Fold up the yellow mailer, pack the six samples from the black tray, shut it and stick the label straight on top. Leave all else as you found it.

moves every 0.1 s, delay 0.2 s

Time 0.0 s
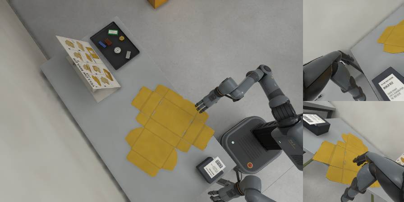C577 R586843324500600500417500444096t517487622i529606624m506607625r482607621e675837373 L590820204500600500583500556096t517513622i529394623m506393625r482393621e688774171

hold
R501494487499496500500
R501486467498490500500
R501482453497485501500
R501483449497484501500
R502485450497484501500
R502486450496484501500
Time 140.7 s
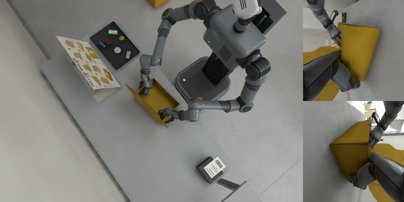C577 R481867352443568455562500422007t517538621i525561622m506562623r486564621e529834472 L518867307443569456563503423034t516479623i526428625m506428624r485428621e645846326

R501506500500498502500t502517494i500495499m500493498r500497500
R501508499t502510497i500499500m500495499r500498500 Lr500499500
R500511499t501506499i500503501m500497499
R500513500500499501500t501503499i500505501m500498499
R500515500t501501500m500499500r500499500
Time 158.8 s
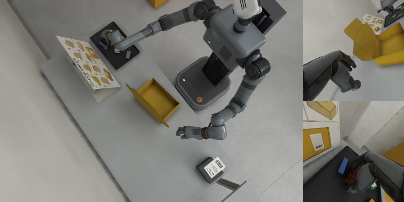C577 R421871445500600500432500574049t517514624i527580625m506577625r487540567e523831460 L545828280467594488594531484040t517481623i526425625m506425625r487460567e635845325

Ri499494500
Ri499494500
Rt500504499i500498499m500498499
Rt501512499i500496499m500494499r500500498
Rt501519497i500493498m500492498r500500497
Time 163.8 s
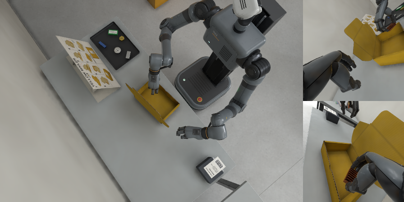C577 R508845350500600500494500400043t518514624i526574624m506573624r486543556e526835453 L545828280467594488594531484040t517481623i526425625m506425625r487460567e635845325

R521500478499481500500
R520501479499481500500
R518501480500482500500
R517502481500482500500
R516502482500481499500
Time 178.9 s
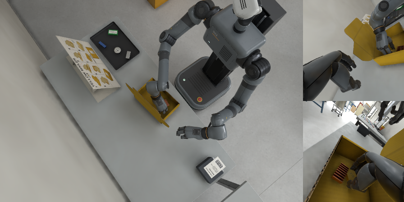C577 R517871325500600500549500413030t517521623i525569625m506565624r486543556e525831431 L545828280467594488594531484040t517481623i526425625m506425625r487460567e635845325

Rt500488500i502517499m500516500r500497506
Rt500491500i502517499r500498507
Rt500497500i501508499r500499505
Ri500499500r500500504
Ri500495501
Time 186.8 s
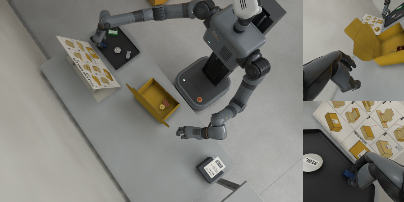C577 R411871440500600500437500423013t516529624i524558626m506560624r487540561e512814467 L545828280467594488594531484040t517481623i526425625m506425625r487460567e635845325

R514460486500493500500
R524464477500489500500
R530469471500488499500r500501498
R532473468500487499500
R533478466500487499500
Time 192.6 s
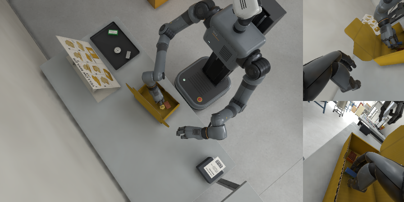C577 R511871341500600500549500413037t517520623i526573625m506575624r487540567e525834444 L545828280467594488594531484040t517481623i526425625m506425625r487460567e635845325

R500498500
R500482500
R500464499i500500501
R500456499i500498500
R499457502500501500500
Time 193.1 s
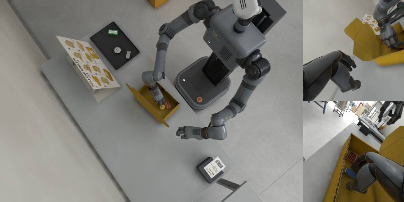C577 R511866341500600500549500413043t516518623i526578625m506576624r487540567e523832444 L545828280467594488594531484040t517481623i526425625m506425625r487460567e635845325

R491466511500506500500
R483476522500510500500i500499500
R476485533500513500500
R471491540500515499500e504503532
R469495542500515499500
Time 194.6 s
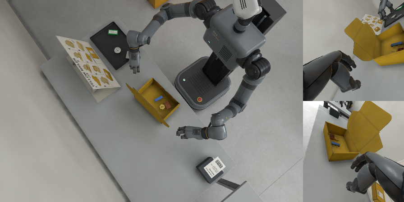C577 R472846393500600500490500400042t516517623i526576625m506576624r487540567e528828481 L545828280467594489594531484040t517481623i526425625m506425625r487460567e635845325

R469505542501512500500
R469506542501513500500
R469507541500513501500
R469508541500514501500
R469510541500515500500
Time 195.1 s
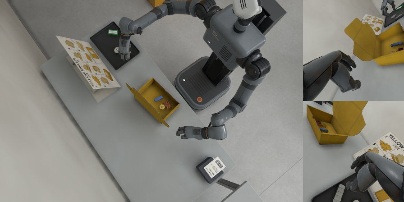C577 R455849416500600500467500405042t516517623i526576625m506576624r487540567e531826488 L545828280467594488594531484040t517481623i526425625m506425625r487460567e635845325

R469512540501516500500
R472513536501516501500
R483508522500510501500
R495502507500504501500
hold
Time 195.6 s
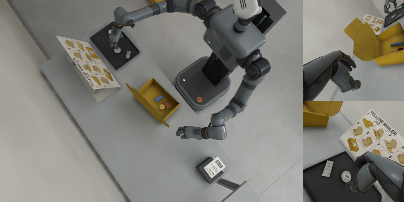C577 R440855436500600500443500418042t516517623i526576625m506576624r487540567e532825490 L545828280467594488594531484040t517481623i526425625m506425625r487460567e635845325

R501500499
hold
hold
R499503496t500494500i501506500m500506500
R499507492t500489500i501512500m500512500
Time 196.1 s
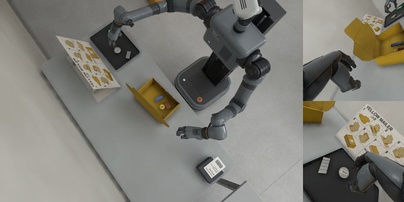C577 R439855437500600500441500419042t516517623i526576625m506576624r487540567e532825490 L545828280467594488594531484040t517481623i526425625m506425625r487460567e635845325

R498508490
R498508490
R498508491
R499508491
R499508491
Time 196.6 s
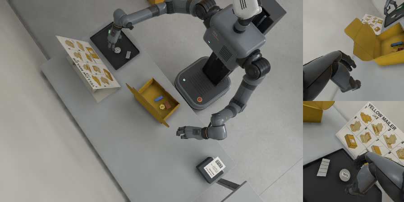C577 R438859433500600500441500419064t516507623i527587625m506587624r487540567e531826487 L545828280467594488594531484040t517481623i526425625m506425625r487460567e635845325

R498509492
R499513495
R500517498
R500519500
R500518501
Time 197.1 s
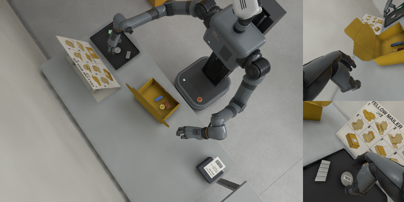C577 R438865429500600500442500419064t516507623i527587625m506588624r487540567e531828484 L545828280467594488594531484040t517481623i526425625m506425625r487460567e635845325

R500511500
R501504500
hold
hold
hold
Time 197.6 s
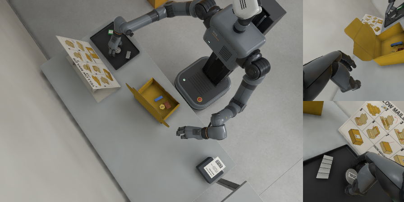C577 R438871429500600500442500419064t516507623i527587625m506588624r487540567e532830484 L545828280467594488594531484040t517481623i526425625m506425625r487460567e635845325

hold
hold
R500499500
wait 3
Rt501507500i500495500m500495500
hold
Rt500507500i500495500m500495500
Rt500505500i500495500m500495500
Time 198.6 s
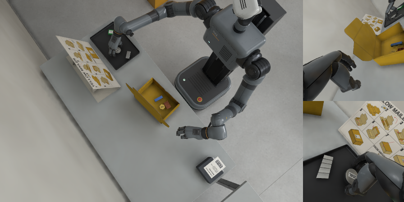C577 R438871429500600500442500419059t517510623i527585625m506585624r487540567e532830484 L545828280467594488594531484040t517481623i526425625m506425625r487460567e635845325

Rt500499500i500495500m500495500
Ri500495500m500495500
Ri500495500m500495500
Ri500495500m500495500
Ri499495500m500495500
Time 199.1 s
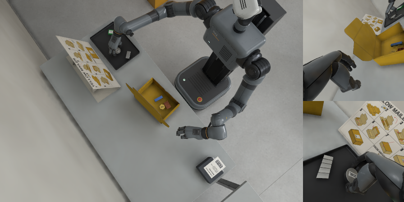C577 R438871429500600500442500419048t517513623i526577625m506577624r487540567e532830484 L545828280467594488594531484040t517481623i526425625m506425625r487460567e635845325

Ri500501500m500495500
Ri500502500m500495500
Rt500502500i500498500m500501500
Rt500509500i499494499m500498499r500500499
Rt501517499i499491499m500495498r500500497
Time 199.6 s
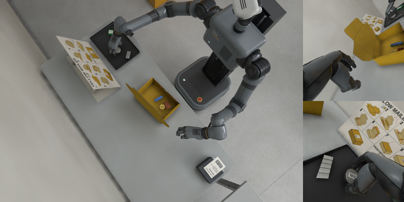C577 R438871429500600500442500419045t517511623i526575625m506571625r487540567e532830484 L545828280467594488594531484040t517481623i526425625m506425625r487460567e635845325

Rt501520497i499490498m500491497
Rr500500497
Rt502519497i499489498m500490497r500500497
Rr500500497
Rr500500497
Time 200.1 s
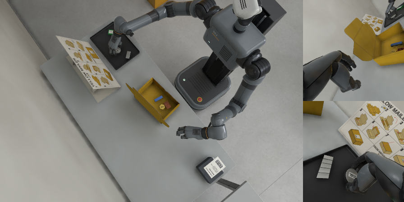C577 R438871429500600500442500419040t517515623i526572625m506571624r487540563e532830484 L545828280467594488594531484040t517481623i526425625m506425625r487460567e635845325

hold
Rr500501497
hold
hold
Rr500501498
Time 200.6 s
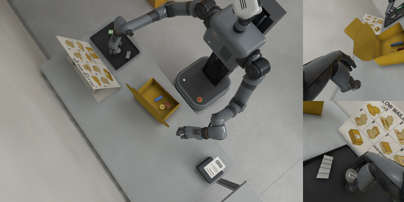C577 R438871429500600500442500419040t517515623i526572625m506571624r487541558e532830484 L545828280467594488594531484040t517481623i526425625m506425625r487460567e635845325

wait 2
R502483498500498500500
R505467493500496500500
R515466482500490500500
R526475471500485500500
R532481464500482499500
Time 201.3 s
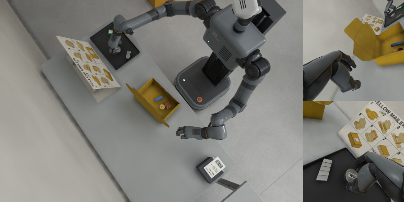C577 R439862427500600500445500416040t517514623i526572625m506571624r487542556e530827485 L545828280467594488594531484040t517481623i526425625m506425625r487460567e635845325

R533484462500483499500
R534485460500484500500
R535486460500484499500
R535488460500485499500
R535489459499485499500e494504484
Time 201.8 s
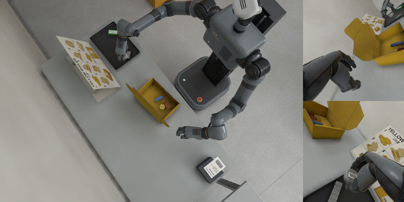C577 R456852407499600500474500404040t517514623i526572625m506571624r487542556e528827483 L545828280467594488594531484040t517481623i526425625m506425625r487460567e635845325

R534491460500486499500e494505482
R535491460500486500500
R535492460500486500500
R535493460499485500500
R535494460499485499500
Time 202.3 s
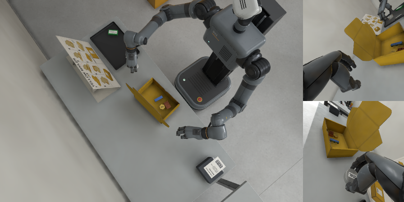C577 R475847385500600500501500400040t517514623i526571625m506571624r487542556e524829473 L545828280467594488594531484040t517481623i526425625m506425625r487460567e635845325

R535496460500485499500
R534498460500484500500
R534500460500483500500
R532502463499482500500
R528507468499483500500
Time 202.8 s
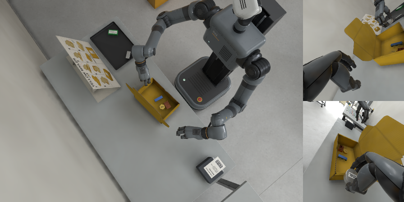C577 R494845363500600500530500405040t517514623i526571625m506571624r487542556e520828458 L545828280467594488594531484040t517481623i526425625m506425625r487460567e635845325

R517521482500489500500
R506536494
R500544500
R499543502
R500535501
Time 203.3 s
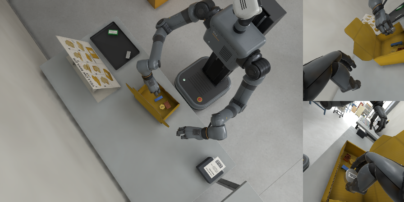C577 R504856352500600500549501413040t517514623i526572625m506571624r487542556e522831452 L545828280467594488594531484040t517481623i526425625m506425625r487460567e635845325

R501526500
R500514500
hold
hold
hold
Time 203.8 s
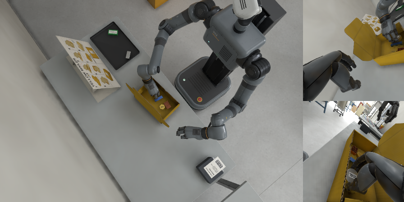C577 R504870352500600500549500413040t517514623i526571625m506570624r487542556e524834452 L545828280467594488594531484040t517481623i526425625m506425625r487460567e635845325

R500502501t501515498i499492498m500494499r500501500
Rt500505500i500497500m500498500r500501500
Rt500499500i500501500m500501500r500499500
Rt500499500i500501500r500499500
Rt500499500i500502500m500502500
Rt500498500i500502500m500502500
Rt500495500i501508500m500507500r500500502
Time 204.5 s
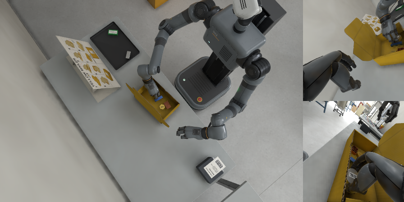C577 R504871352500600500549500413044t517512624i526573625m506573624r487542556e524834453 L545828280467594488594531484040t517481623i526425625m506425625r487460567e635845325

Rt500491500i502517500m500515500r500499505
Rt500490500i502521499m500515500r500499507
Rt500495500i502517498r500499506
Rt501500500i500505499m500505500r500500505
Rt500502500i500497500m500503500r500500503
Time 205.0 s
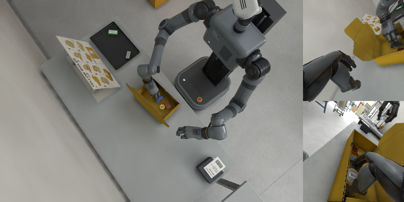C577 R504871352500600500549500413073t516502624i528594624m506588624r487541563e524834453 L545828280467594488594531484040t517481623i526425625m506425625r487460567e635845325

Rt500501500i499494501
hold
hold
hold
hold
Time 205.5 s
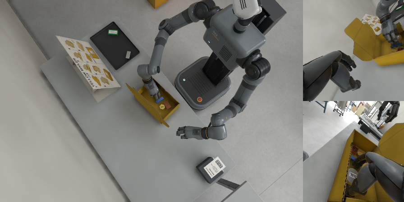C577 R504871352500600500549500413071t517503624i527590625m506591624r487541566e524834453 L545828280467594488594531484040t517481623i526425625m506425625r487460567e635845325

Rr500500501
R500497500
R500481500
R500463500m500499500
R500454499
R499455502e491491495
R490466516500503499500
R481478530500506499500
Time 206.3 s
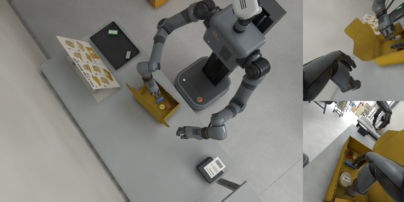C577 R504855352499600500549500413070t517503624i527590625m506590624r487541567e521830452 L545828280467594488594531484040t517481623i526425625m506425625r487460567e635845325

R474487541500507500500
R472493545500507500500
R471495546500507500500
R470497545501506500500
R470498545501506499500
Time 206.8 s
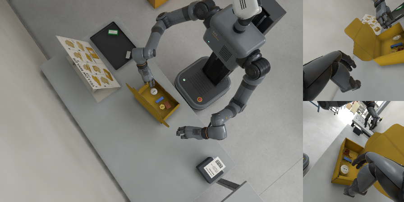C577 R492846371499600499538499408070t517503624i527590625m506590624r487541567e521828467 L545828280467594488594531484040t517481623i526425625m506425625r487460567e635845325

R470499546500506499500
R471499546500506500500
R470500546501506500500
R470501546501505500500
R470501546501505500500
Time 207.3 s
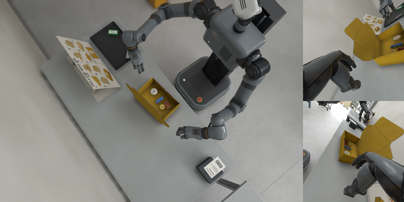C577 R476845396500600499527499404070t517503624i527590625m506590624r487541567e524824481 L545828280467594489594531484040t517481623i526425625m506425625r487460567e635845325

R470501546501506500500
R470502546500506500500
R471503546500505501500
R471504547501505501500
R470504546501506500500
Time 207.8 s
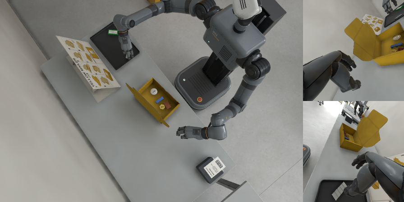C577 R459846421500600499517499402070t517503624i527590625m506590624r487541567e526820488 L545828280467594488594531484040t517481623i526425625m506425625r487460567e635845325

R470504546501506500500
R470506546501506501500
R470507546500507501500
R470507546500507500500
R471509546501507500500
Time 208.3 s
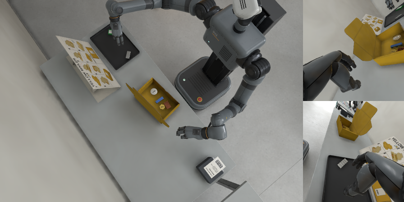C577 R443849446500600499507499400070t517503624i527590625m506590624r487541567e522814489 L545828280467594488594531484040t517481623i526425625m506425625r487460567e635845325

R472511544501508501500
R473511541501508501500
R483508527501505501500
R493502511
hold
